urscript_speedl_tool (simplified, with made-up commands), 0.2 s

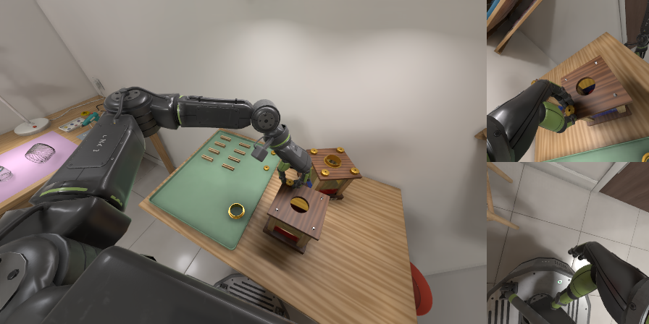R 267 979 -258, -37 77 52, 51 64 -57, 96, tips 15 -12 123, 21 106 124, 4 106 125, -13 107 122, -28 104 102. L 141 408 288, -1 100 0, -94 -1 35, 18, tips 15 -31 124, 24 -63 125, 6 -64 125, -10 -41 57, -21 -41 52. Base. Head 19 48. Camera 1425, 0 74 67, 100 0 0

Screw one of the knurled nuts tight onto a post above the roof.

right: speedl(in_tool([0.000, 0.000, 0.000, 0.00, 0.00, 0.00]), a=5)
right: rq_move(0)
right: set_thumb([0.000, 0.000, 0.000])
right: set_index([0.000, 0.000, 0.000])
right: set_middle([0.000, 0.000, 0.000])
right: set_ring([0.000, 0.000, 0.000])
right: set_little([0.000, 0.000, 0.000])
left: speedl(in_tool([0.002, -0.001, 0.000, 0.01, -0.02, 1.74]), a=5)
left: rq_move(248)
left: set_thumb([0.000, 0.000, 0.000])
left: set_index([-0.002, -0.005, 0.000])
left: set_middle([0.000, 0.000, 0.000])
left: set_ring([-0.005, -0.004, -0.003])
left: set_little([-0.002, -0.005, -0.005])
set_base([0.000, 0.000, 0.00])
set_head([0.00, 0.00])
